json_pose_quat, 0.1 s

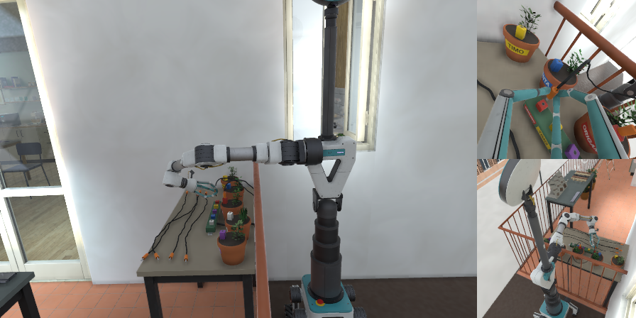R -226 -608 113, -44 77 -46, 85 52 6, 6, tips 0 -20 197, 3 2 200, -4 2 200. Base. Camera 1339 -369 746, -96 -6 -27, -4 100 -6
{"arm": {"position": [-0.226, -0.608, 0.113], "rotation": [0.442, -0.405, -0.752, -0.275], "gripper": 0.006, "thumb": [0.000, -0.020, 0.197], "index": [0.003, 0.002, 0.200], "middle": [-0.004, 0.002, 0.200]}, "base": [0.000, 0.000, 0.000]}

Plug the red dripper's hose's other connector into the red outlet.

{"arm": {"position": [-0.225, -0.605, 0.109], "rotation": [0.442, -0.404, -0.752, -0.276], "gripper": 0.046, "thumb": [0.000, 0.007, 0.187], "index": [-0.035, -0.020, 0.175], "middle": [0.035, -0.020, 0.175]}}
